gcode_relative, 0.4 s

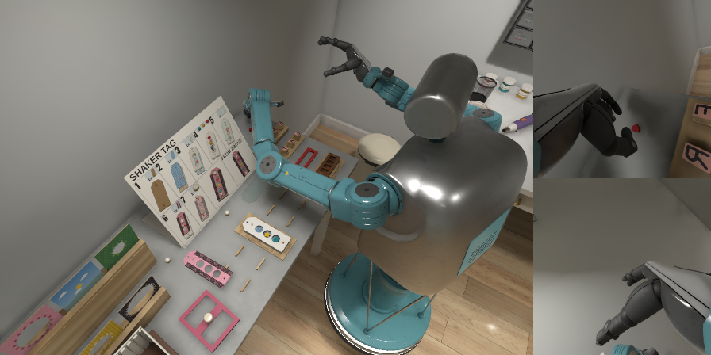R 502 58 422, 52 85 5, 80 -51 33, 96, tips 15 -12 123, 21 106 124, 4 106 125. L 740 174 51, 0 1 -100, -98 17 0, 18, tips 16 -23 106, 17 -68 108, 6 -43 74. Base. Camera -120 711 975, 50 -36 -79, -58 -82 0

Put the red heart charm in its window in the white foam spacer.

T2 G91 G1 X0.4 Y0.1 Z-17.0 A0.0 B0.0 C0.0 S14.9
T2 M100 (thumb) 1.0 -2.4 -0.5
T2 M100 (index) 0.1 0.3 0.0
T2 M100 (middle) 1.0 -0.2 -0.1
